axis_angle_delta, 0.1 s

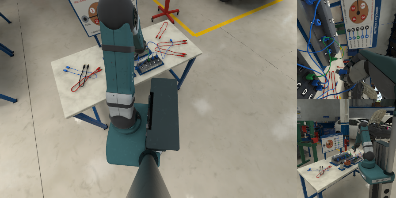R 20 -602 1008, -45 -46 -76, 54 -82 18, 4, tips 14 34 124, 16 61 125, 7 45 63. Base. Head -86 66. Camera -54 114 1602, 3 -41 -91, -100 -8 0

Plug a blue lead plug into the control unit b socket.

position: -0.1 0.0 0.0; gripper: 0.0; thumb: 0.2 1.2 -0.4; index: 0.1 -1.1 -0.3; middle: 0.0 0.0 0.0
base: 3.5 -0.1 -2.1
